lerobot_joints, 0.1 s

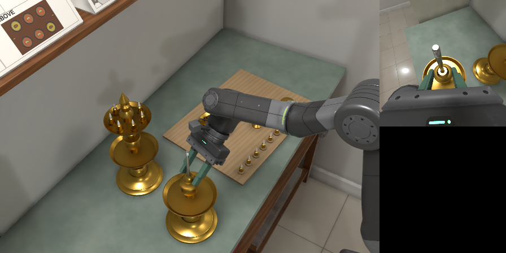R joints 18 32 74 42 69 -89, 606 -81 1025, 34 54 -77, 84 -54 0, 44. Torso joints 411. Base. Camera 346 550 1912, 26 -65 -72, -94 -34 -4
{"j1.pos": 17.9, "j2.pos": 31.9, "j3.pos": 73.5, "j4.pos": 41.9, "j5.pos": 68.9, "j6.pos": -88.9, "grip.pos": 40, "t1.pos": 411.2, "forward.pos": 0.0, "left.pos": 0.0, "turn_left.pos": 0.0}

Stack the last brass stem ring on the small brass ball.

{"j1.pos": 21.1, "j2.pos": 30.6, "j3.pos": 73.0, "j4.pos": 41.4, "j5.pos": 72.1, "j6.pos": -89.6, "grip.pos": 40, "t1.pos": 411.2, "forward.pos": 0.1, "left.pos": -0.1, "turn_left.pos": 0.0}
